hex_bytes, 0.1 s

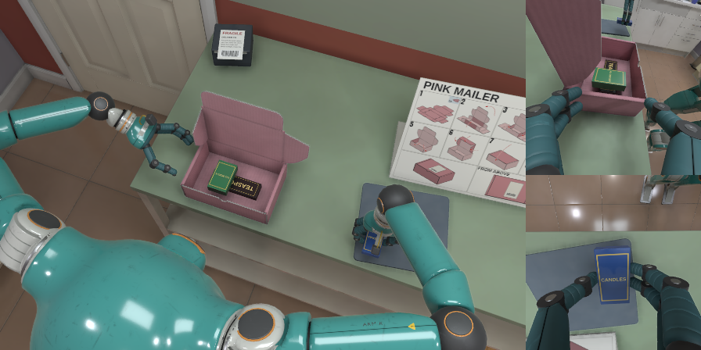R 255 1163 391, 0 100 -1, -95 0 31, 39, tips 0 -28 145, 12 28 147, -12 28 147. L -244 1125 615, 79 52 -32, -31 -10 -94, 88, tips 0 53 145, 12 -52 146, -12 -52 146. Base. Camera 1232, -2 90 44, 100 2 0

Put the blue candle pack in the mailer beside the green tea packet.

7E18CC74C800800800CDA8008008008008008008008008008008008008008008004E3800800800800800800800800800800800800
